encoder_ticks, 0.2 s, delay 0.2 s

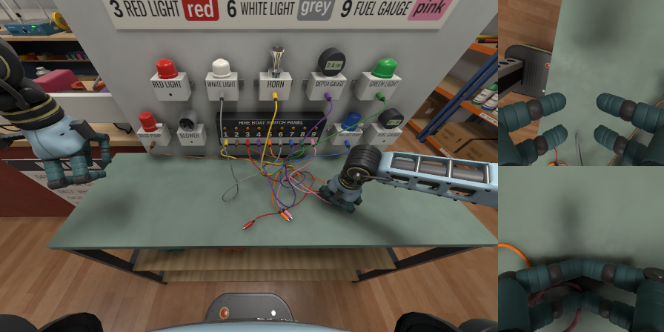R joints 107 67 -124 121 -105 74 16, 425 -301 -1, 13 -16 -98, -76 -65 0, 0, tips 19 -4 109, 19 6 110, -19 6 110, -19 -6 110. L joints 122 80 -95 120 -71 110 59, 362 327 221, 0 0 -100, 96 27 0, 25, tips 19 21 109, 19 -21 109, -19 -21 109, -19 21 109. Torso joints 644. Base. Head 0 48. Camera 131 0 502, 67 0 -74, 0 -100 0
3265,2807,642,3425,849,2895,2233,0,19,-4,109,19,6,110,-19,6,110,-19,-6,110,3440,2957,964,3414,1239,3297,2717,25,19,21,109,19,-21,109,-19,-21,109,-19,21,109,644,0,0,2048,2047,2595

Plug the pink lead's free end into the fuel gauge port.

3265,2806,642,3425,849,2895,2233,0,19,5,102,19,-8,98,-19,-8,98,-19,8,98,3440,2957,964,3414,1239,3297,2717,26,19,22,109,19,-21,109,-19,-21,109,-19,21,109,644,0,0,2048,2046,2594
